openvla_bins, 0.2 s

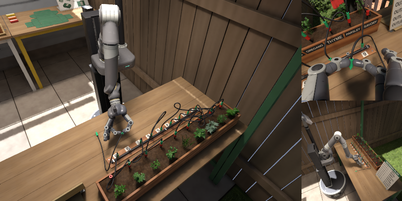R -166 193 1124, 24 97 -10, -97 24 -2, 5, tips 0 -16 158, 30 95 176, 0 12 160, -30 95 176. Base. Camera 1873, 4 -71 -70

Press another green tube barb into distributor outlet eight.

141 143 119 95 112 110 0 128 128 128 128 128 128 128 128 128 128 128 128 128 128 128
